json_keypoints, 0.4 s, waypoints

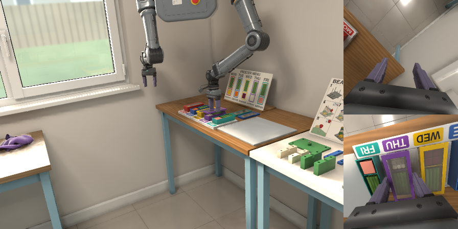R 55 -113 872, -8 -2 -100, 76 64 -8, 58. L 285 360 993, 0 0 -100, 18 98 0, 66. Base. Camera -1653 -278 1400, 92 24 -30, 22 -97 -9
{"right": {"points": [65.5, -110.8, 991.2, 25.9, -138.0, 874.7, 84.9, -88.1, 868.7]}, "left": {"points": [284.6, 359.5, 1113.4, 292.4, 402.2, 993.5, 277.2, 317.1, 993.4]}, "base": [0.0, 0.0, 0.000]}

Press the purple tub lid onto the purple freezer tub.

{"right": {"points": [65.4, -109.1, 982.4, 28.8, -133.7, 865.5, 81.9, -88.9, 860.2]}, "left": {"points": [285.0, 359.7, 1113.5, 292.5, 402.3, 993.5, 277.2, 317.3, 993.5]}, "base": [-0.1, 0.3, 0.000]}
